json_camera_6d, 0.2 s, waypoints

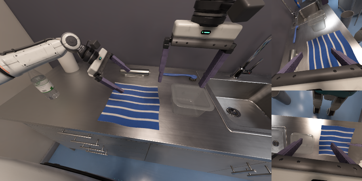R 156 -35 326, 0 71 71, -98 -15 15, 128. L -59 -57 491, 71 47 52, -18 84 -51, 128. Base. Camera 1348, 0 -71 -71
{"right": {"position": [0.156, -0.035, 0.326], "rotation": [-0.209, 0.691, -0.692, -0.978, -0.148, 0.148], "gripper": 0.128}, "left": {"position": [-0.059, -0.057, 0.491], "rotation": [0.681, -0.267, -0.682, -0.183, 0.840, -0.511], "gripper": 0.128}, "base": [0.000, 0.000, 0.000]}

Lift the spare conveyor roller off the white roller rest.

{"right": {"position": [0.156, -0.035, 0.326], "rotation": [-0.209, 0.691, -0.692, -0.978, -0.149, 0.147], "gripper": 0.128}, "left": {"position": [-0.021, -0.053, 0.494], "rotation": [0.732, -0.233, -0.641, -0.200, 0.825, -0.529], "gripper": 0.128}, "base": [0.000, 0.000, 0.000]}
